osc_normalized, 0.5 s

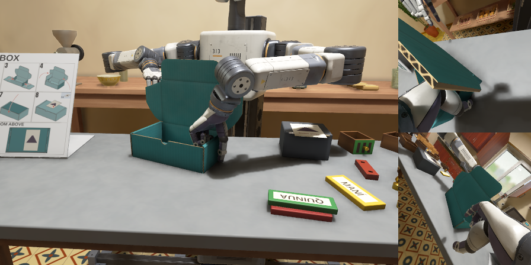R 450 -90 103, 31 24 -92, 48 80 36, 47, tips 15 4 124, 15 90 126, 7 44 74, -10 40 66, -21 39 59. L 567 165 15, 5 19 -98, 27 94 19, 8, tips 16 -27 124, 17 -55 121, 7 -44 66, -10 -42 59, -22 -41 54. Base. Camera 1151 444 287, -83 -46 -31, -49 87 1

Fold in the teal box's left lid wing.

[0.000, 0.000, 0.000, 0.000, 0.000, 0.000, 0.01, 0.000, 0.000, 0.000, 0.000, 0.000, 0.000, 0.000, 0.000, 0.000, 0.000, 0.000, 0.000, 0.000, 0.000, 0.000, 0.000, 0.000, 0.000, 0.000, 0.000, 0.000, 0.35, -0.001, 0.026, 0.008, -0.010, -0.152, 0.006, -0.006, -0.005, 0.039, 0.001, 0.005, 0.030, -0.001, 0.005, 0.019, 0.000, 0.000, 0.000]
